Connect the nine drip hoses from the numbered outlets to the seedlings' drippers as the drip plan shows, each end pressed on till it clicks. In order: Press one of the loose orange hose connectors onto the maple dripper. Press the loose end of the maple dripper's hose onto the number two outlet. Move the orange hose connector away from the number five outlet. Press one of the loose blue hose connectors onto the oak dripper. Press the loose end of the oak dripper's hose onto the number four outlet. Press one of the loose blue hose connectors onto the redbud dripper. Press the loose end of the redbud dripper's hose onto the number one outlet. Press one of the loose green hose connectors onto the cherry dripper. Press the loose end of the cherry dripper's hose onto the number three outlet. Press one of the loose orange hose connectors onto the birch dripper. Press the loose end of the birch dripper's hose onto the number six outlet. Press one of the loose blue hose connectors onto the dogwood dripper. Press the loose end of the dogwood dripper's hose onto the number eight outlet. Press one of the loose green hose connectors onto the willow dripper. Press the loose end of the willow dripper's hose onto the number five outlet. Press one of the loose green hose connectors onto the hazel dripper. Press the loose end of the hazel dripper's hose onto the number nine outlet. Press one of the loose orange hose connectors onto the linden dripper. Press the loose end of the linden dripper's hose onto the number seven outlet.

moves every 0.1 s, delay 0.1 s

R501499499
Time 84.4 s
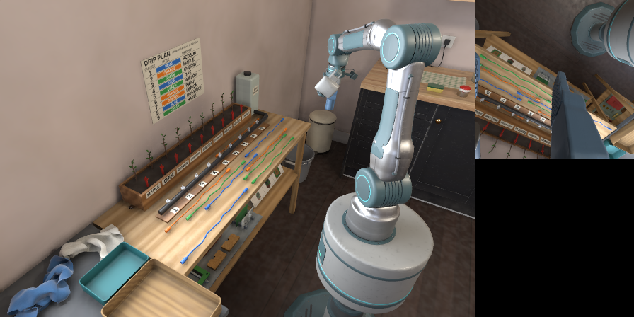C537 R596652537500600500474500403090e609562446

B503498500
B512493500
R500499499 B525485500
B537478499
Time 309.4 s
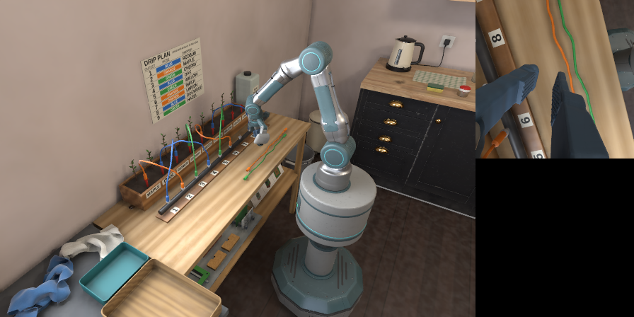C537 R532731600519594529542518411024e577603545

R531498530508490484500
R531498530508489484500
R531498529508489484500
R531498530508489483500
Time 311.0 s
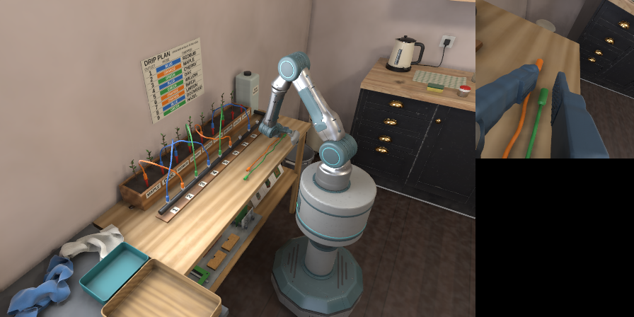C537 R573741641550545573585490448024e561622573

hold
hold
R493499503500500504482
R487500506500501508500
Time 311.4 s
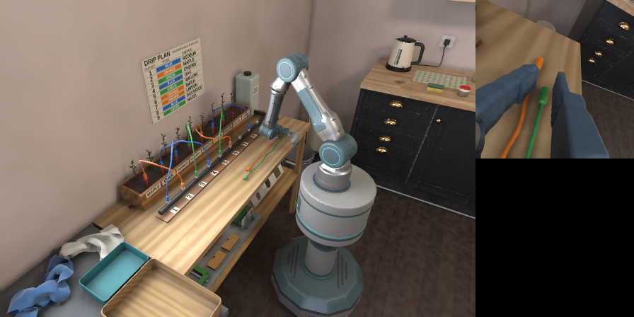C537 R573742641550546573585490448024e561622572

R486502507501501508500
R490505505501501506500
R495508502500501504500
R500508499500500502500
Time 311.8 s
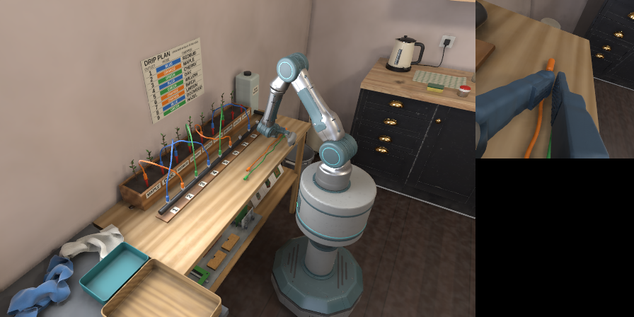C537 R568743644547550573585499447003e560622573

R505505496
R508501494
R510499493
R511499493
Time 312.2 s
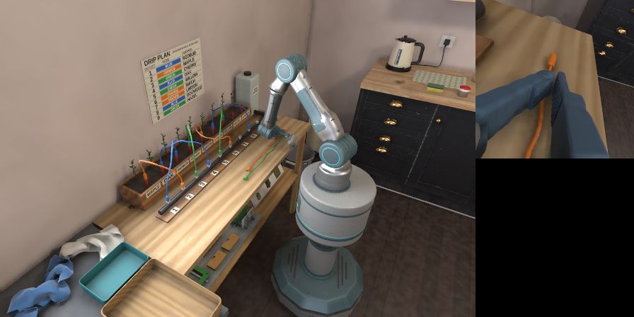C537 R569745643546550573585500447003e560623574

R512500492
R511501493
R510499493
R508496495499501500521
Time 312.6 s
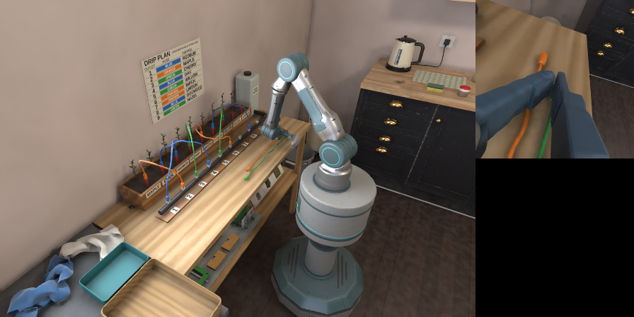C537 R573745640546550574585500447003e562622573

R505491497499501498500
R503488498500500496500
R503492497500500493500
R504498496500500490500
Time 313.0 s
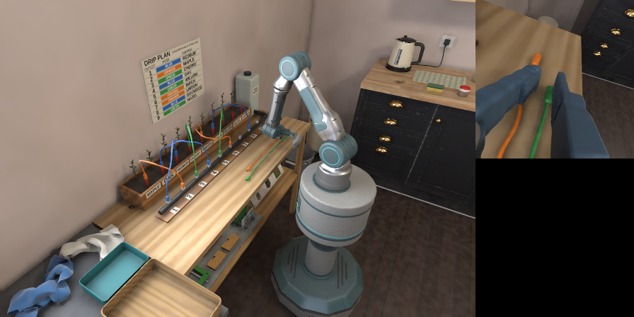C537 R575742639548549573585497447024e563620572

R503501497500500492500
hold
hold
hold
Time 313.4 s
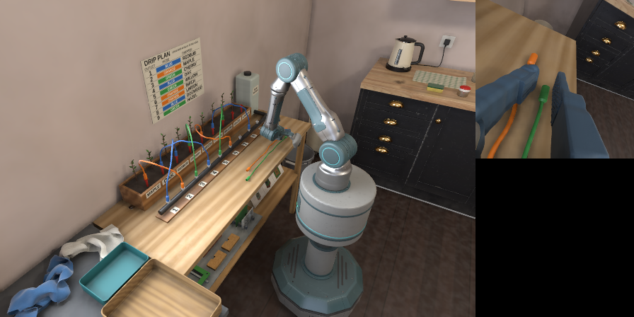C537 R576742638552545573584489447024e560622573

R501503498500501500494
R502507498
R502510499501501500500
R502509499501501501505
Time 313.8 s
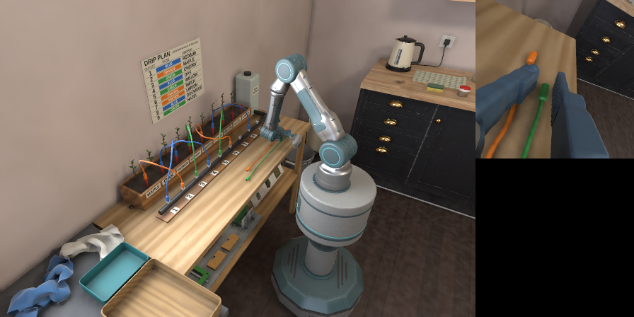C537 R576744638553544572583489446018e559624574

R501508499
R501505498500501500500
hold
R500500499
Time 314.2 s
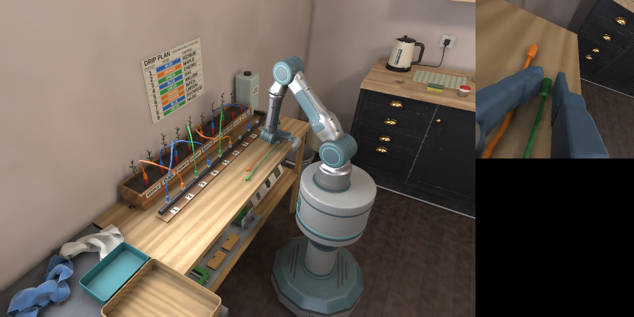C537 R576748638553544572583490445018e557627576

hold
R500499499500500500482
hold
hold
hold
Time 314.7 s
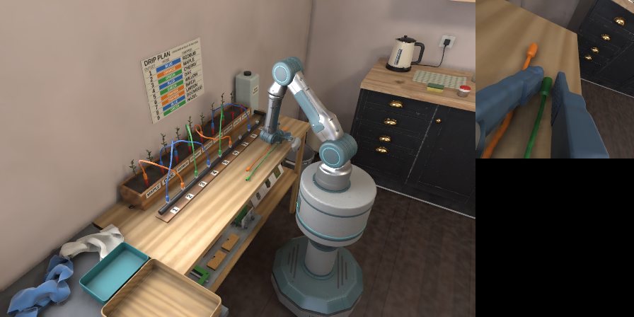C537 R576748638554544572583490445013e557627576

hold
hold
hold
hold
R500489500499500501500
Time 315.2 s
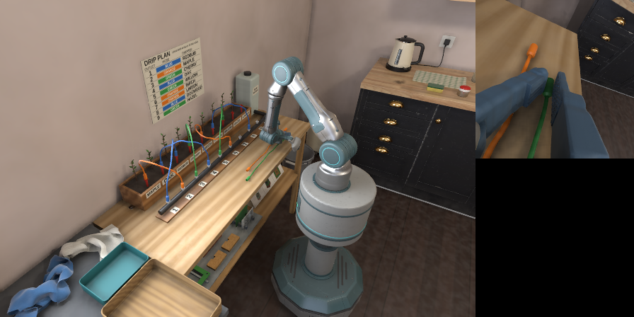C537 R576748638554544572583489445012e557627576

R499479504498500502500
R494471516495501505500
R489469529491503509500
R485469538488504512500
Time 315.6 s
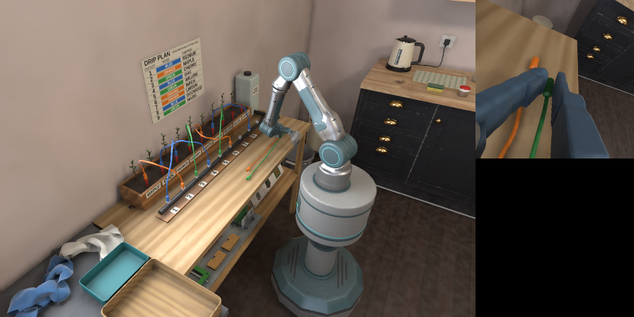C537 R574738644552553567582491444012e566618572

R483469542486504513500
R482470543486503513500
R481469544486503514500
R481469543487502514500
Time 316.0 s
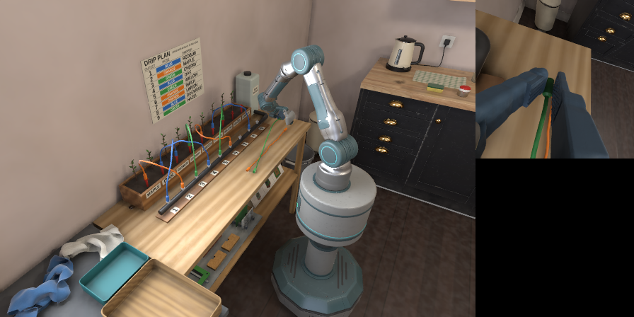C537 R567726662544573552580494440012e577613572

R481469543486503514500
R481470543486503514500
R482470543486503514500
R483471544487503514500
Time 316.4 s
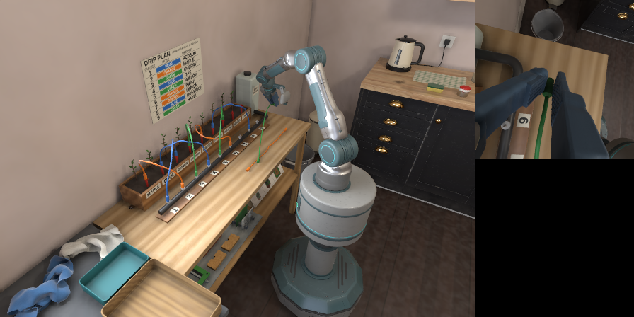C537 R560715678532588535578496438012e580616578

R482473540486503513500
R472482518486503513500
R460491491486504514500
R451496472486504514500
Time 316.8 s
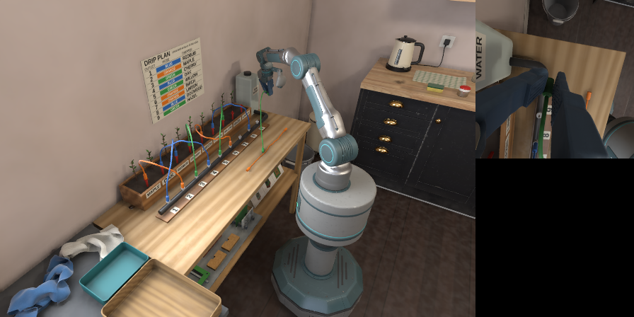C537 R548707689514598513575498434012e578630594

R448497467486504514500
R448498466485504514500
R448497466485504514500
R448497465485503514500
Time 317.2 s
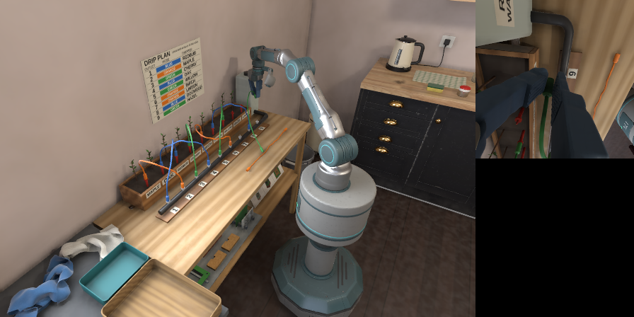C537 R529706678498600495572499431012e574633595

R448498465485503513500
R448499465485504513500
R451500467486504513500
R460506472488503511500
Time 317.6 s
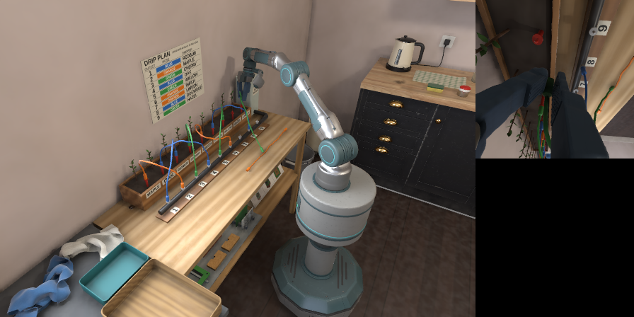C537 R507705665479595477570497428012e569639597

R471513479491502508500
R483518487494502504500
R492519492497501502500
R498511496499501501500
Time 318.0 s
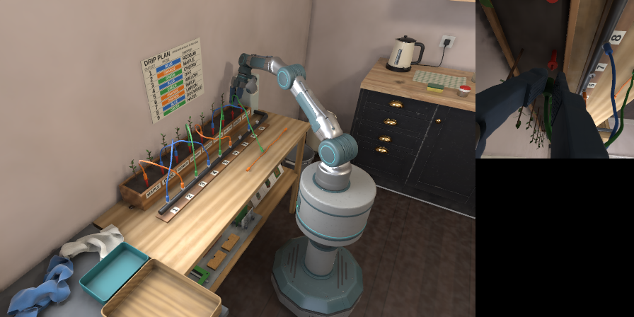C537 R496712657470589467568496427012e565643598

R501504497
hold
hold
R500498499
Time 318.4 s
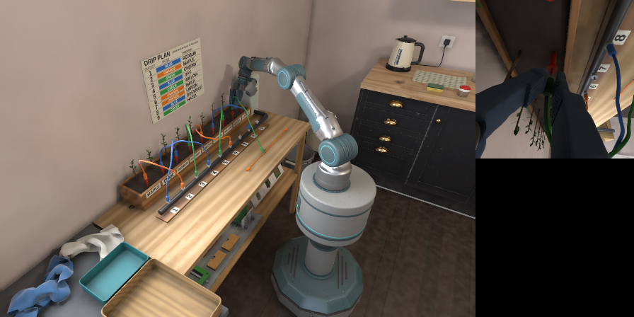C537 R496713657469589467568496427012e565643598

hold
hold
hold
hold
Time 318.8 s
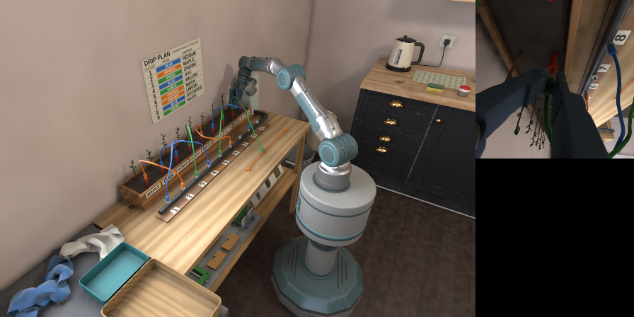C537 R496713657469589467568496427012e565643598

R502501498501500501500
R503503498501499501500
R503504498
R502504499
R501504499
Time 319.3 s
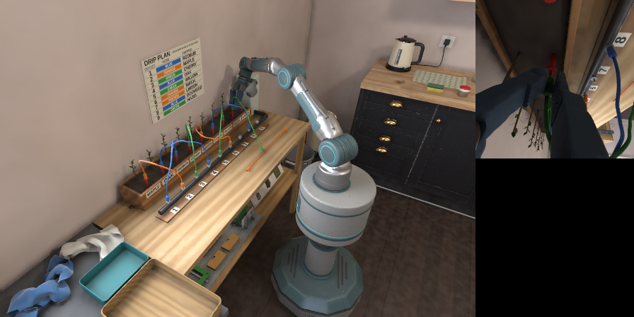C537 R496715657469589467568497427012e565642598

R501504499501500500500
R501504499
R501504498
R501505499
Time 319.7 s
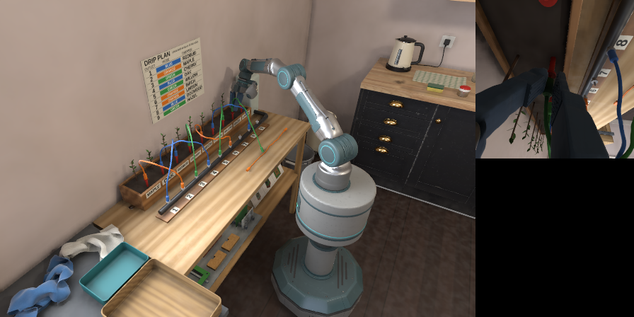C537 R496717657469589468568498427012e565642598

R501506499
R501507499
R501509499
R501510499
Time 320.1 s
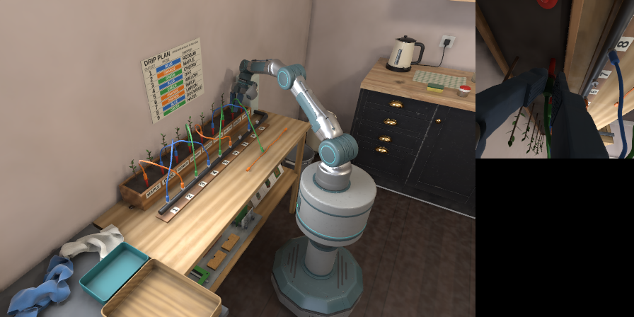C537 R496718657468589468569498427012e565643598

R501509499
R501499499
hold
hold
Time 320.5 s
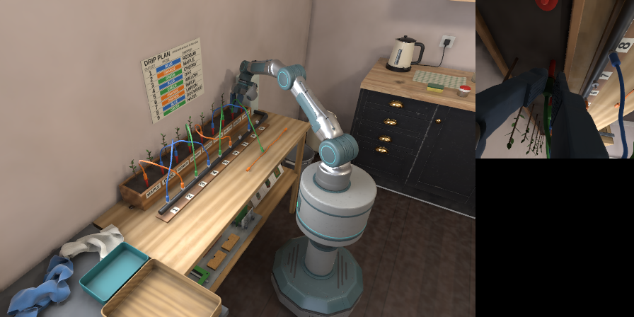C537 R496719657469589467569497427012e565643598

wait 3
R501497499
R501496499
hold
hold
R501498498
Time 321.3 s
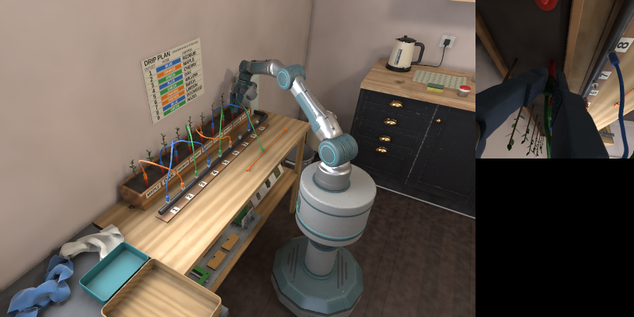C537 R496719657469589467568497427012e565643598

hold
hold
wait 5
R501498498500500500514
R501498498500500500512
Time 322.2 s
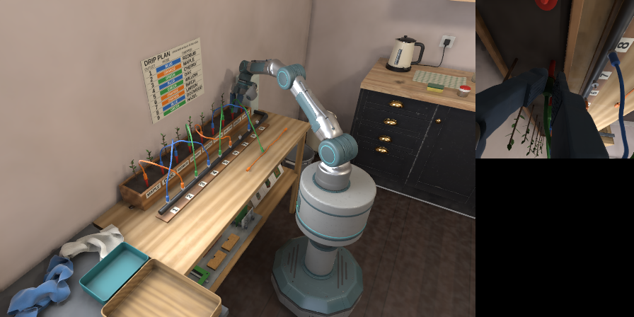C537 R496719657469589468568498427012e565642598

hold
hold
hold
hold
R502498501
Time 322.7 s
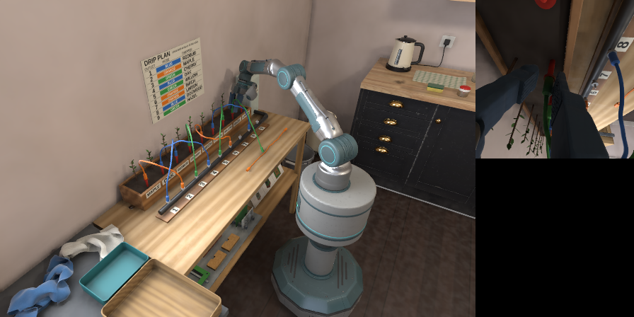C537 R496719657469589468568497427024e565642598

R508495505
R517491509500501500500
R528489507499503499500
R537490501499505497500
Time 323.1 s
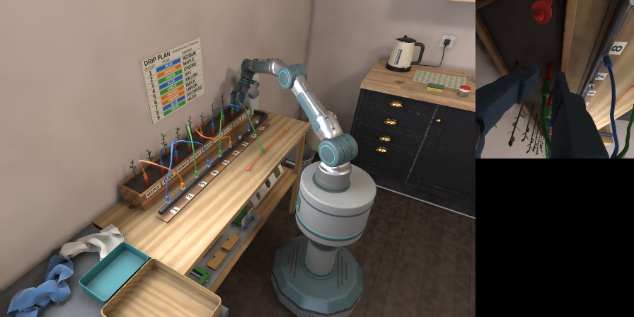C537 R502717660469589468567497426024e568641599

R544492491498507494500
R549493483498510492500
R551494477497511490500
R551496473497512490500
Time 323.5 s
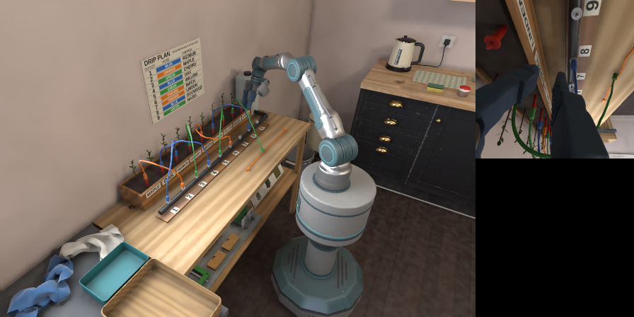C537 R519715656472591469558490419024e575632595

R545502467497512489500
R539507461497512489500
R529513454496512489500
R521518451496512489500
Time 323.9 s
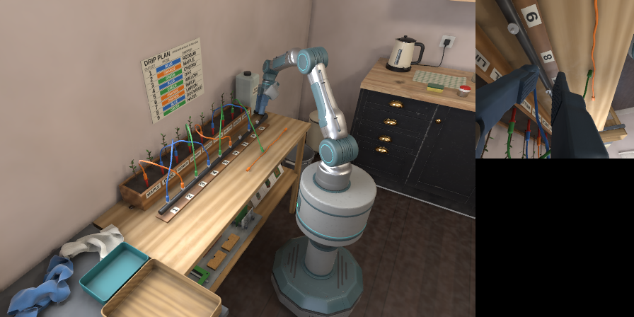C537 R537717640481593469538478410024e585616581

R514521449496512489500
R511522449497511490500
R510522449497511491500
R509522450497510491500
